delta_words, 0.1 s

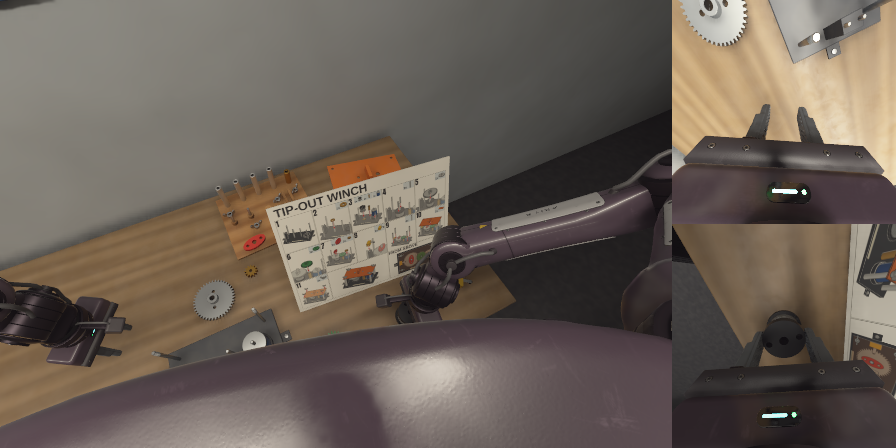R 180 724 170, 1 100 0, -23 0 97, 58. L -450 653 99, 0 100 0, -9 0 -100, 39. Base. Head -10 60. Camera 1615, 0 87 50, 100 0 0

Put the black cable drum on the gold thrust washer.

R left 1 up 5 tipaway 0 close 10 L right 0 B500500500
